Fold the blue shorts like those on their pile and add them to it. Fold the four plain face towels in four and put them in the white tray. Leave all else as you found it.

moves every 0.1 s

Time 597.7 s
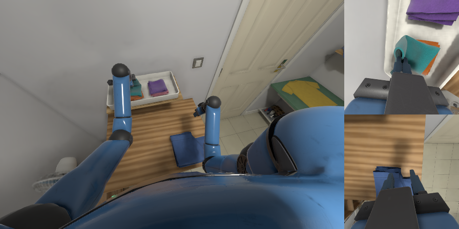C557 R543674369485594531590500543045e548651278 L427632403484579559521561424005e440625298

L501509491506500501500
L500510492505500501500
L500510493505500502500
L500510493505500502500
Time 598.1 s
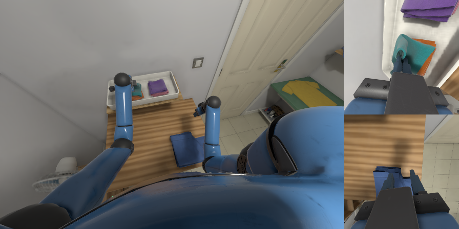C557 R543674369485594531590500543045e548651278 L427637399482574565519568429005e441632291

L501509494505500501500
L501508495505500501500
L501507495504500501500
L500506496503500501500
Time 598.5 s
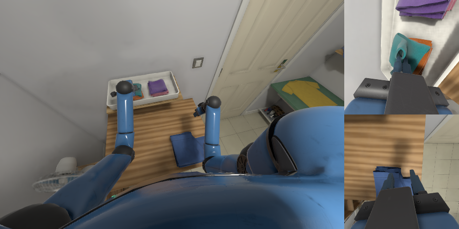C557 R543674369485594531590500543045e548651278 L428640397481569570518572434005e441637285

L500505498503500501500
L500504499
hold
hold
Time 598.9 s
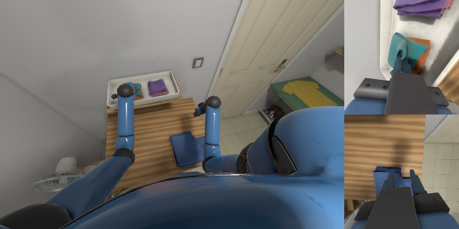C557 R543674369485594531590500543045e548651278 L428642396481567572517574435005e441638282

hold
L500498500500500500512
L500497499500500500523
L500497499
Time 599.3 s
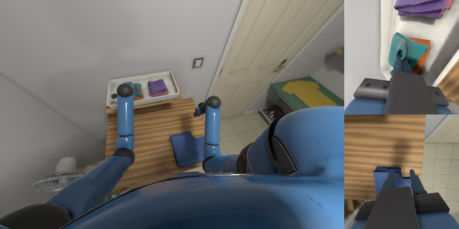C557 R543674369485594531590500543045e548651278 L428642396481567572517574435010e441638283

L500497500
hold
hold
L501499498
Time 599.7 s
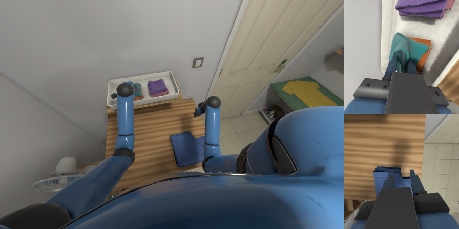C557 R543674369485594531590500543045e548651278 L428641396481567572517574435028e441638283

L501498497
L501497497
L501496496
L501496495
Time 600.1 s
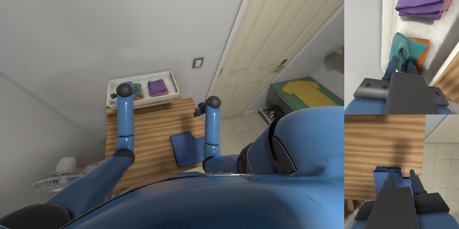C557 R543674369485594531590500543045e548651278 L428640394481567572517574435028e441638282

L501495494500500500503
L502494494
L502493494
L502492494
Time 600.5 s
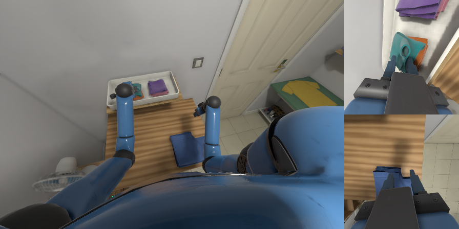C557 R543674369485594531590500543045e548651278 L429637392481567572517574435031e442639281

L501492495500500499500
L501492496500498496500
L500492496499496492500
L499491496498494489500
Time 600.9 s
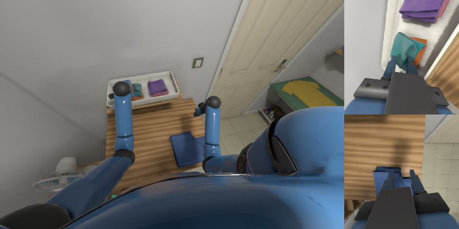C557 R543674369485594531590500543045e548651278 L429634390483569570526572436031e441638282

L498491496497493486503
L497492496497493486500
L496491497498493486504
L495492496498493486500
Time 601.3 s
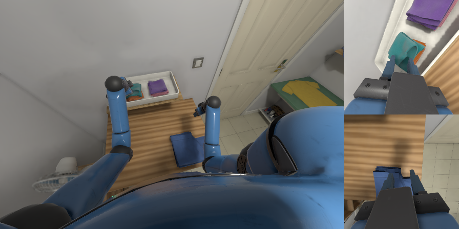C557 R543674369485594531590500543045e548651278 L428630388492574567548562437035e439636286

L494493496497493486500
L494496497497493486500
L493498497496493485500
L493499497495493485500
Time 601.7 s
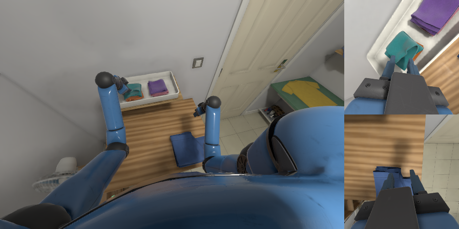C557 R543674369485594531590500543045e548651278 L425628387502578562567546441035e434633289

L492500497495493486503
L491500498494493486500
L490500499494492486500
L488500499494492486500
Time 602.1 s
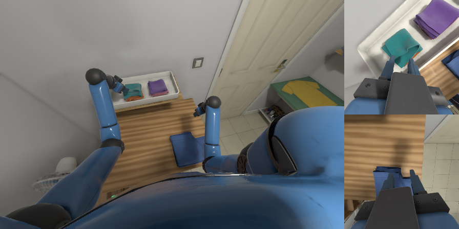C557 R543674369485594531590500543045e548651278 L421629386512582556581525447038e429630292

L487499499494493485500
L486499500494493485500
L485500501494493486500
L484500501494493486500
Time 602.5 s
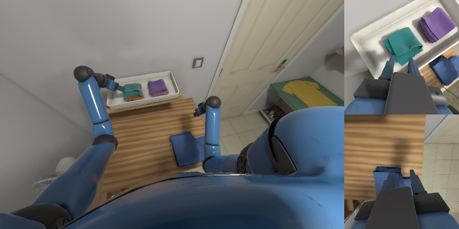C557 R543674369485594531590500543045e548651278 L415629386525583551589501455038e423626294

L485499501494493487500
L486499501494494488500
L487499502496494489500
L489499502497495491500
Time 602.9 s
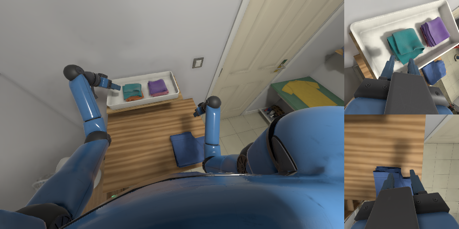C557 R543674369485594531590500543045e548651278 L409629387535581547592481464038e416622296

L490499501497496493503
L492499501497497495500
L495499501498498496500
L498499500
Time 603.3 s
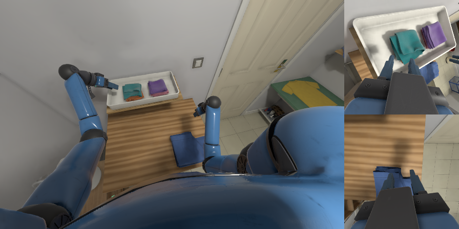C557 R543674369485594531590500543045e548651278 L406628388539580546591473469041e413619297

hold
hold
hold
L500500500
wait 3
L501499499501501502500
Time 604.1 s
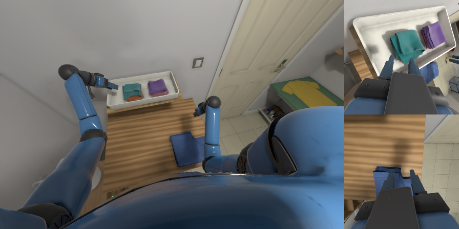C557 R543674369485594531590500543045e548651278 L406628388539580546591473469041e413619297

L502500498502502504497
L503501498502504506500
L504500498503505508500
L506500497504506510500
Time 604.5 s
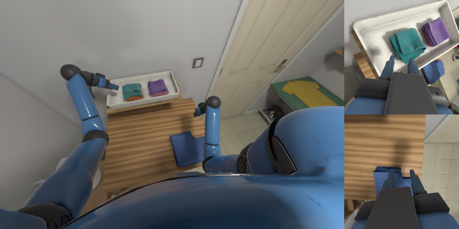C557 R543674369486594531590500543045e548651278 L407628387535581547591483463038e415621296

L506501497504507512500
L506501498504508513500
L507501498505509513497
L507502499505509513500
